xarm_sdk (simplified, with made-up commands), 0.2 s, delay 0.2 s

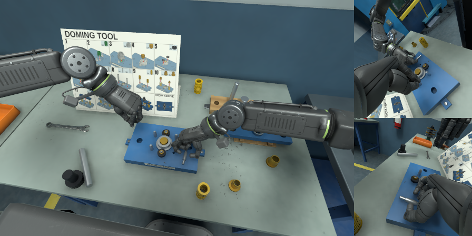R 351 24 43, -41 7 -91, 16 99 0, 14, tips 14 20 90, 14 59 91, 5 36 62, -8 34 56, -18 33 50. L 387 190 141, 0 0 -100, 13 99 0, 0, tips 12 -34 103, 20 -40 105, 5 -40 105, -8 -34 51, -18 -33 46. Base. Head 9 53. Camera 126 13 547, 59 10 -80, 16 -99 0
right.set_servo_cartesian([351.3, 23.9, 43.2, 179.8, -24.8, 170.8])
right.set_gripper_position(152)
right.move_thumb(13.6, 20.5, 90.5)
right.move_index(14.2, 58.6, 91.3)
right.move_middle(5.1, 36.4, 62.2)
right.move_ring(-8.2, 33.9, 55.6)
right.move_little(-17.9, 32.8, 49.8)
left.set_servo_cartesian([386.9, 190.0, 140.9, 180.0, -0.1, 172.7])
left.set_gripper_position(0)
left.move_thumb(12.2, -33.8, 103.4)
left.move_index(20.0, -39.8, 104.7)
left.move_middle(4.6, -39.9, 104.8)
left.move_ring(-8.3, -34.5, 50.8)
left.move_little(-18.2, -33.3, 46.1)
base.move(0.0, 0.0, 0.0)
head.move(9.4, 53.3)

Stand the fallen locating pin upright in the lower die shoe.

right.set_servo_cartesian([351.1, 26.1, 27.6, 179.8, -24.8, 174.6])
right.set_gripper_position(58)
right.move_thumb(14.6, 25.5, 90.4)
right.move_index(14.9, 50.0, 91.4)
right.move_middle(5.1, 37.0, 61.7)
right.move_ring(-8.3, 34.0, 55.3)
right.move_little(-17.5, 33.0, 49.7)
left.set_servo_cartesian([386.9, 189.8, 140.9, 179.9, -0.1, 172.7])
left.set_gripper_position(4)
left.move_thumb(11.5, -37.2, 102.2)
left.move_index(19.6, -41.1, 104.8)
left.move_middle(4.7, -39.4, 104.6)
left.move_ring(-8.4, -34.4, 51.0)
left.move_little(-18.0, -33.3, 46.0)
base.move(0.1, -0.1, 0.0)
